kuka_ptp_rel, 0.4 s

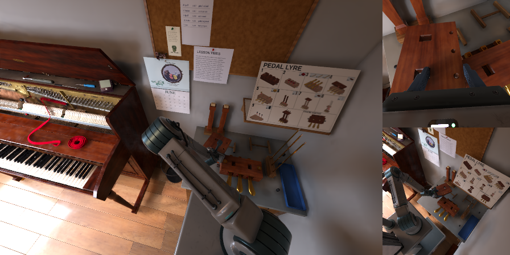R joints -68 67 -36 131 20 -28 -127, 486 132 131, 66 -22 -72, -28 -96 4, 72. Torso joints 594. Base. Camera -2 172 921, 62 18 -76, 28 -96 0

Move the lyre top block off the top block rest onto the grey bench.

PTP_REL {A1 -1.64, A2 0.46, A3 0.59, A4 1.03, A5 0.76, A6 -2.30, A7 -0.72}
GRIP(62.2)
SET_torso({t1 -1.3})
